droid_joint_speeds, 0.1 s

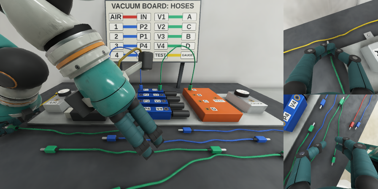R joints 108 16 -97 97 -80 91 67, 329 -3 85, 3 -45 -89, -85 -49 22, 22, tips 0 -20 146, 12 19 146, -12 20 147. L joints 97 57 -120 113 -118 86 60, 416 373 29, 16 67 -72, 93 -36 -13, 0, tips 0 6 143, 12 3 142, -12 -14 147. Torso joints 483. Base. Head 0 29. Camera 199 0 246, 88 0 -48, 0 -100 0

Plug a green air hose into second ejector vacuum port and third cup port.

[0.04, -0.22, -0.22, -0.39, -0.11, 0.17, -0.09, 0.83, 0.000, 0.000, 0.000, 0.000, 0.000, 0.000, 0.000, 0.000, 0.000, 0.11, 0.46, 0.19, 0.05, 0.35, -0.48, -0.70, 1.00, 0.000, 0.055, 0.040, 0.000, -0.044, 0.030, 0.000, -0.041, 0.031, 0.000, 0.000, 0.000, 0.00, 0.00, 0.00]
